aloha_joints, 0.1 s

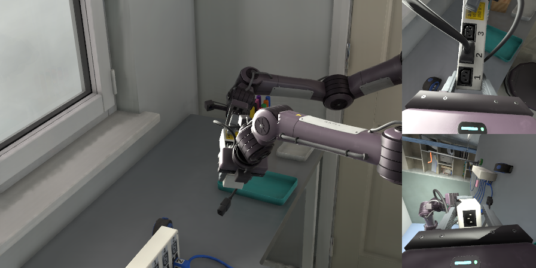R joints 59 5 -32 54 -72 16 -82, 602 131 984, -3 99 -16, 27 -14 -95, 64. L joints 123 68 -123 103 -47 22 -121, 561 251 948, 35 -51 -79, -92 -33 -20, 50. Torso joints 634. Camera 287 1431 1690, 26 -85 -45, -96 -27 -4
[2.139, 1.193, -2.147, 1.797, -0.822, 0.392, -2.117, 0.45, 1.026, 0.096, -0.560, 0.936, -1.259, 0.272, -1.430, 0.59, 0.634]

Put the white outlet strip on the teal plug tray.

[2.138, 1.201, -2.142, 1.817, -0.812, 0.370, -2.092, 0.36, 1.024, 0.200, -0.595, 1.018, -1.235, 0.345, -1.367, 0.59, 0.634]
